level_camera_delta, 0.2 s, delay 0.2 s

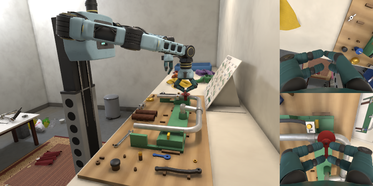R 236 265 923, 0 100 1, 95 0 -31, 11, tips 19 -14 108, 19 14 108, -19 10 109, -19 -10 109. L 197 202 1260, 0 100 0, -6 0 -100, 0, tips 1 0 132, 19 -13 105, -19 -13 105, -19 13 105. Base. Camera 364, -2 26 96, 100 6 0

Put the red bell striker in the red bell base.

R500513500500500500489t500505497i500493495m500494495r500507495 L500500500t500500500i500500500m500500500r500500500 B500500500
